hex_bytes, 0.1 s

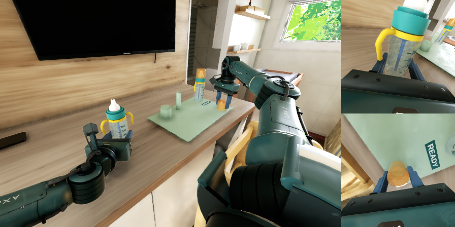R 277 300 653, -1 100 0, -51 -1 86, 50. L -174 288 379, -2 16 99, 100 0 2, 55. Base. Head -49 29. Camera 336, 0 48 88, 100 0 0

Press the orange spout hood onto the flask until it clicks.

8017FF799800800800A678008008008008008009F8800800800800800
